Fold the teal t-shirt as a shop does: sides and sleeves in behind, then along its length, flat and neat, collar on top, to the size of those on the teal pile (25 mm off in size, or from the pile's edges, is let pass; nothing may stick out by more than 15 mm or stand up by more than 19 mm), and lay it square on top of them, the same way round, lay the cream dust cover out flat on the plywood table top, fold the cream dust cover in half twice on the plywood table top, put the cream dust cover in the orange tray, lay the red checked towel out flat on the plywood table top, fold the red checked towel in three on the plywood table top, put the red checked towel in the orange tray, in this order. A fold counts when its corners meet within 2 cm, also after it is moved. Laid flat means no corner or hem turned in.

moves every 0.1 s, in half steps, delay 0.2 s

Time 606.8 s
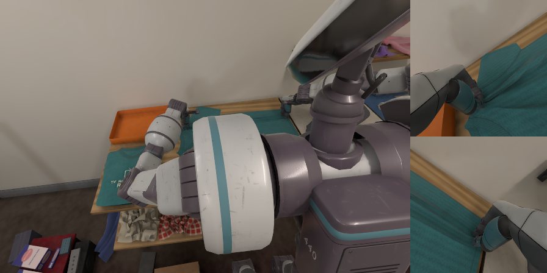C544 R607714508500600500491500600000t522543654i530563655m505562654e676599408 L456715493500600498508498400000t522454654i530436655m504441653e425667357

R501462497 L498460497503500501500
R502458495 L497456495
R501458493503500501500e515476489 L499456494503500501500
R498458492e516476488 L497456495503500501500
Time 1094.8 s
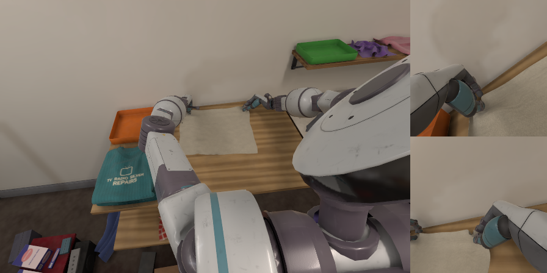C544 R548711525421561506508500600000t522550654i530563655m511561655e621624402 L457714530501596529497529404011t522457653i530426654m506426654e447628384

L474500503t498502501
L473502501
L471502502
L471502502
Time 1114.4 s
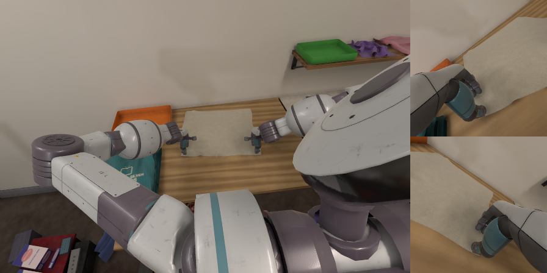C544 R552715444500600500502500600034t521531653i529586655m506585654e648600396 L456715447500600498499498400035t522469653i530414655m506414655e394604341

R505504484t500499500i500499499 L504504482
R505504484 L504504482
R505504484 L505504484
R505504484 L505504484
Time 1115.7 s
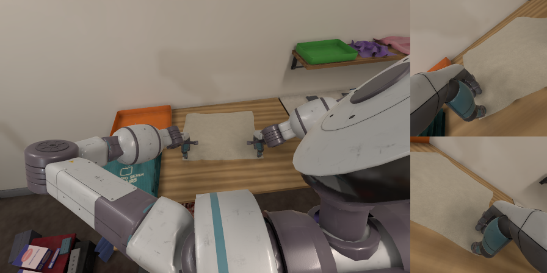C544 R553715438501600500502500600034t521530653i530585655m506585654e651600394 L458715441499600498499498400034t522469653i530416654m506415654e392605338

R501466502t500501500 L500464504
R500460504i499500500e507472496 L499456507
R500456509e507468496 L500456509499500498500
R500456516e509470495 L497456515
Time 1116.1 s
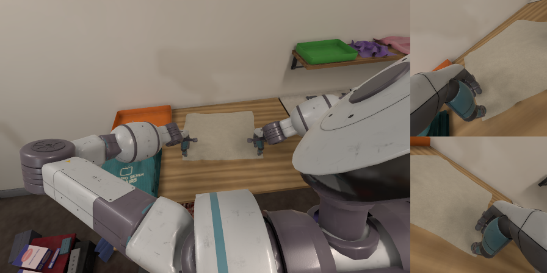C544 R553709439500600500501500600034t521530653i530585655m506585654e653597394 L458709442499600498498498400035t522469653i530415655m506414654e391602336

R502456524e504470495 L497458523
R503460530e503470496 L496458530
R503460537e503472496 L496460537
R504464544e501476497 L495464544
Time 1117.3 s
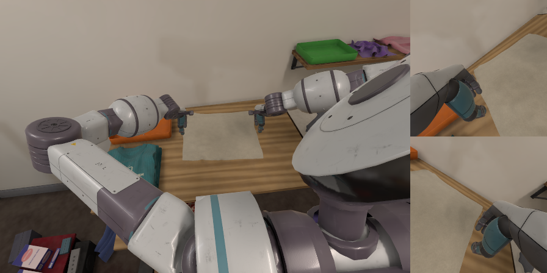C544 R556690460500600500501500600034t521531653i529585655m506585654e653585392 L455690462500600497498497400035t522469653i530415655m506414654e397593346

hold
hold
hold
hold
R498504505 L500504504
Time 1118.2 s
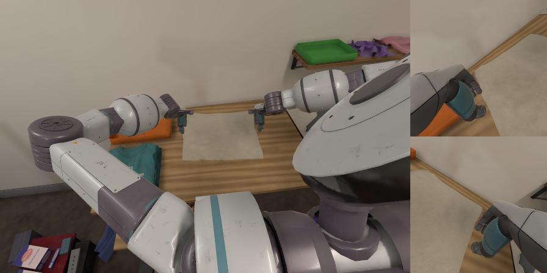C544 R555691463500600500501500600034t521531653i529585655m506585654e652586393 L455691465500600498498498400035t522469653i530415655m506414654e398594348

R496524537 L502526533
R495526535e475512512 L502526533500498500500
R495526532e473512513 L501530530
R496528530e481520511 L502530529
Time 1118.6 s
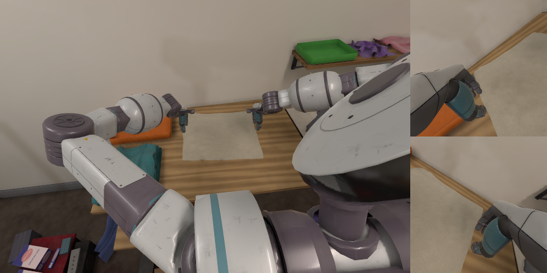C544 R555696470500600499501501600034t521531653i529585655m506585654e648589395 L456696471500600498498498400035t522469653i530415655m506414654e403596353

R498536524e483528510 L501536522e518518524
R498530522 L503532521e518512520
R499528519502500499500 L499530519e517512518
R498536513 L498536513
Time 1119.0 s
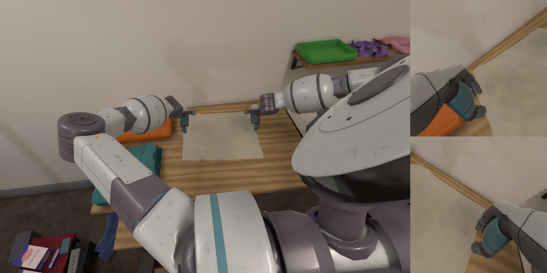C544 R554702475500600500501500600034t521531653i529585655m506585654e644593397 L456702477500600498499498400035t522469653i530415655m506414654e407599358

R498540513 L497538511
R500534512 L499536510
R499532507 L500532509
R500526504 L500526504
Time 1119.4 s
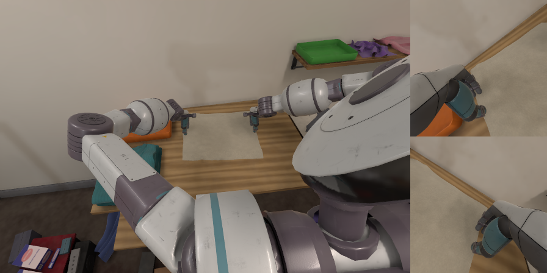C544 R553709478500600500501500600034t521531653i529585655m506585654e641598399 L456709479500600498498498400035t522469653i530415655m506414654e409604361

R501518502 L499516503
L500508500
hold
R500500500
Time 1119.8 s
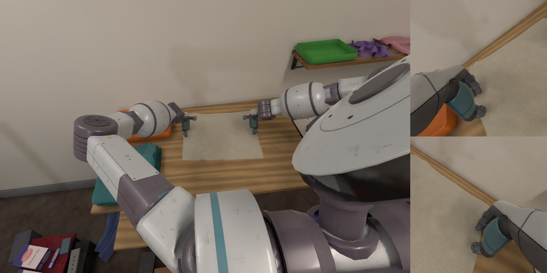C544 R554713479500600500501500600034t521531653i529585655m506585654e640601399 L456713480500600498499498400035t522469653i530415655m506414654e411606362

hold
L500502500
R500502500 L500504500
R500504500 L500506500
R500506500 L500506500
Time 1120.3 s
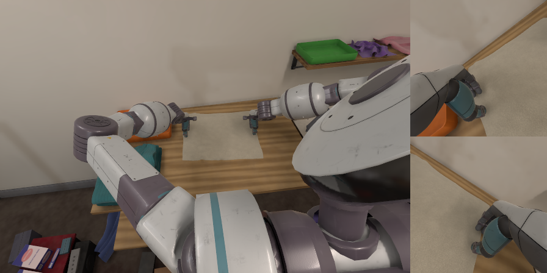C544 R554713479500600500501500600034t521531653i529585655m506585654e640601399 L456714480500600498499498400035t522469653i530415655m506414654e411606362

R498508501 L500506500
R500508500 L500506500
R500506500 L500508500
R500506500 L500508500
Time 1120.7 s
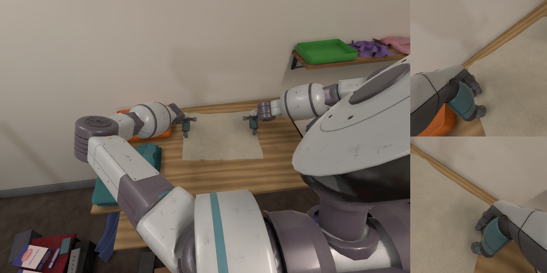C544 R553715479500600500501500600034t521531653i529585655m506585654e640602399 L456715480500600498498498400035t522469653i530415655m506414654e411607362

R500508500
Ri501500500
hold
hold
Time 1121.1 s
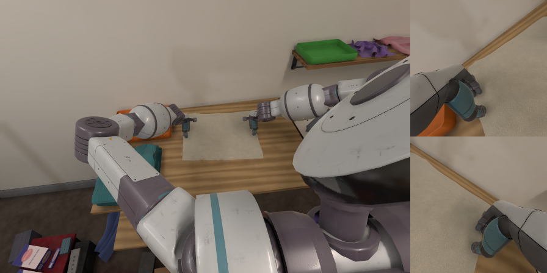C544 R554715478500600500501500600033t521531653i530585655m506585654e640603399 L456715480500600499498499400035t522469653i530415655m506415654e411607362

L499508498
Li500499500
hold
Lm500501500
hold
Rt500502500i500498500m500499500 Lt500498500i500501500m500502500
Rt500505500i500494500m500495500 Lt500494500i500505500m500504500
Lm500505500
Rt500506500i500494500m500495500 Lt500495500i500505500m500505500
Rt500507500i500494500m500495500 L500510500t500495500i500505500m500505500
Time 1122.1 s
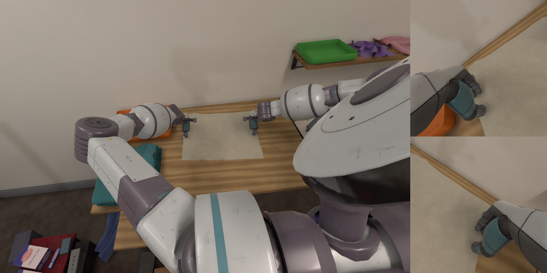C544 R553715478500600500501500600028t521532654i530581655m506581654e640603399 L456715480500600499498499400027t522465653i530417655m506418654e411607362

Ri500494499m500495500 Li500505500m500505500
Rt500508499i500494499m500495500 Lt499495500i500506500m500505500
R502508503t501509499i500494500m500495500 Lt499495500i500506500m500505500
Rm500495500 L497508499t500495500i500506500m500505500
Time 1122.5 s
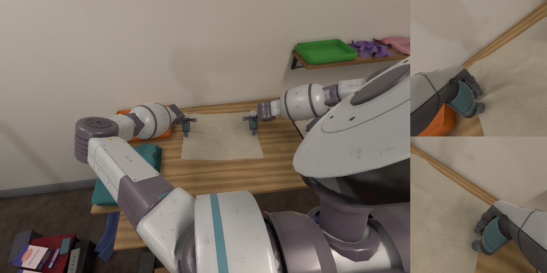C544 R553715478500600500501500600018t521536654i530574654m506576654e640603399 L456715480500600499498499400017t522460654i530422655m506425654e411608362

Rt501507499i500496500m500495500 Lt500495500i500507500m500505500
R501506502t500507500i500494500m500495500 Lt500495500i500507500m500505500
Ri500494500m500495500 L500510500t500495500i500507500m500505500
Rt500506500i500494500m500495500 Lt500494499i500508499m500505500
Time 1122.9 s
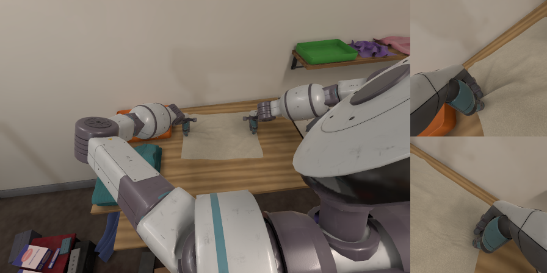C544 R553715478500600500501500600006t521543654i530569655m506569655e640603399 L456715480500600499498499400005t521455654i530429655m506431655e411607362

R501508502t500508499i500493499m500495500 L499508498t500494500i500508499m500505500
Rt500508499m500495500 Lt500494500m500505500
Rt500508499m500495500 Lt500491497i500508497m500503498
Rm500499500 L500510500t502475491i499518493m501509496
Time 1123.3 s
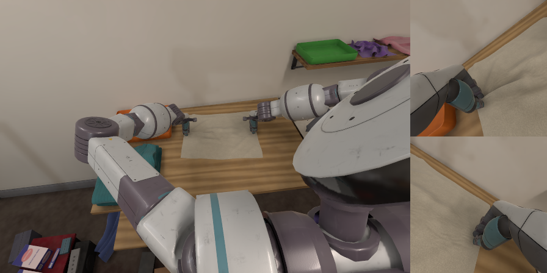C544 R553715478500600500501500600000t521547654i530562655m506563655e640603399 L456715480500600499498499400000t521453655i530434656m506435656e411607362

Rt502518494i499490496m500496498 Lt504462483i498527488m501514493
Rt504532487i498480492m501492495 Lt505458480i498531486m501513494
Rt506542480i497474487m501488493
Rt506540480
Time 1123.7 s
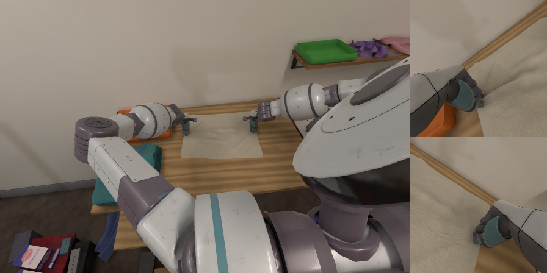C544 R553715478500600500501500600000t520550654i530561654m506560654e640603399 L456715480500600498498498400000t522452654i531435656m506441653e411607362

Ri498474487 L498508501t505457479
hold
hold
hold
R501508502
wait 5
R501510502 L500510500
hold
R501508502
L498508501
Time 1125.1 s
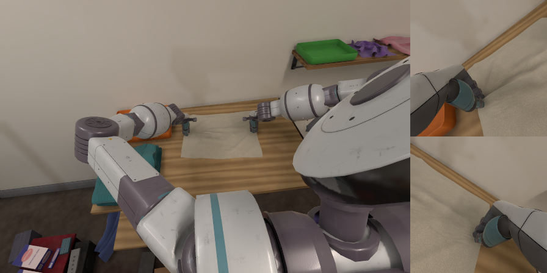C544 R553715478500600500501500600000t519553653i530561655m504558652e640603399 L456715480500600498498498400000t522452655i531435656m507441653e411607362

hold
hold
L500510500
hold
hold
L498508501
hold
R501510502
L500510500
R501508502
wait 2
R501506502 L498506501
R501504502 L498504501
R501500502 L500500500
R501494502 L500496500
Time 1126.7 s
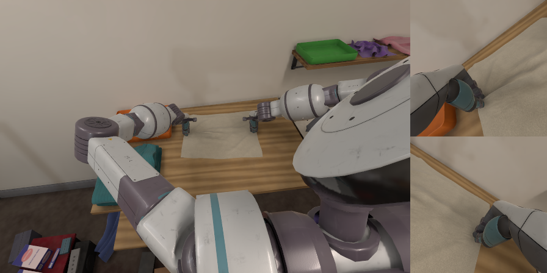C544 R553715478500600500501500600000t519553653i530561655m504558652e640603399 L456715480500600498498498400000t522452655i531435656m507441653e411607362

R501490502 L500492500
R500486500 L500486500
R499484498 L500484500
R500484500 L500484500
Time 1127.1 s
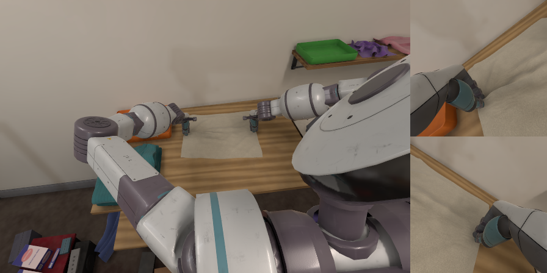C544 R554713479500600500501500600000t519553653i530561655m504558652e641602399 L456713480500600498499498400000t522452655i531435656m507441653e410607362

R500486500t502499500i500503500m502507502 L500488500
R500490500 L500490500501498502500
R500492500 L500492500
R500494500t503512496i499492497m501498499 L500494500500500500500
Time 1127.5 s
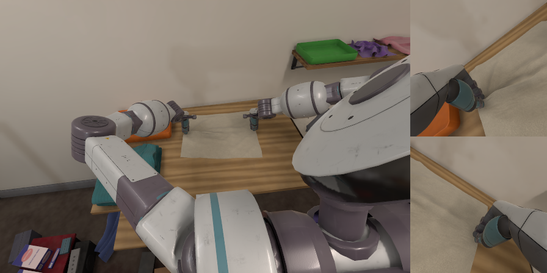C544 R553710478500600500501500600000t520552653i530565655m506562654e642600398 L456710480500600498499498400000t522452655i531435656m507441653e409605361

Rt503518493i499487495m500495497
Rt503513495i499491496m500496498
Rt502506498i500496498m500499499
Rt501501500i500499500m500501501
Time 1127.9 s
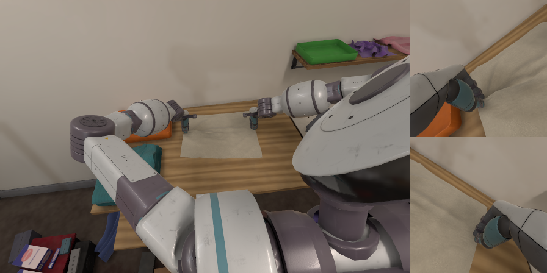C544 R553709478500600500501500600000t520553652i530564655m506563653e642600398 L456709480500600498499498400000t522452655i531435656m507441653e409605361

hold
Rt501501499
Rt501500499i500499499
hold
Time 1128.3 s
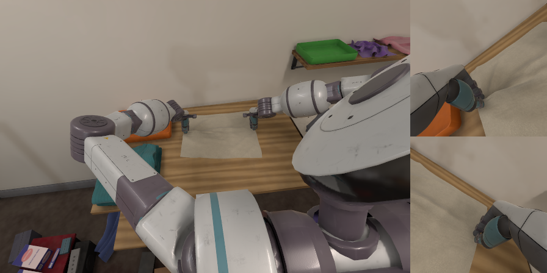C544 R553709478500600500501500600000t520552653i531565655m506564654e642600398 L456709480500600498499498400000t522452655i531435656m507441653e409605361

Rt501503499i500499499m500499499
Rt501503500m500500499
Rt501493501i500507501m500508501
R500502500t501476502i501517502m500522502
Rt501470501i500530502m500527501
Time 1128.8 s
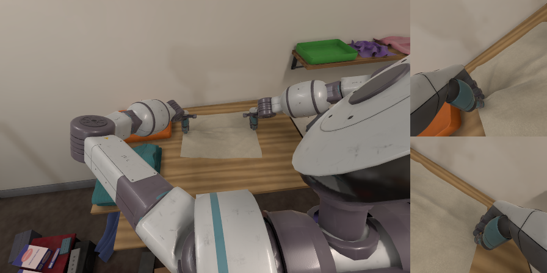C544 R553709478500600500501500600000t520551653i531565655m506564654e642600398 L456709480500600498499498400000t522452655i531435656m507441653e409605361

Rt500472499i499528499m500526499
Rt500484499m500517499
hold
Rm500503500
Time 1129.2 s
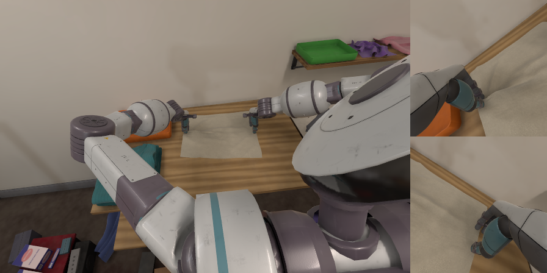C544 R553709478500600500501500600053t521521653i530595656m506594655e642600398 L456709480500600498499498400000t522452655i531435656m507441653e409605361

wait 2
Ri500499500
hold
R500502500
R498504501
R498504501
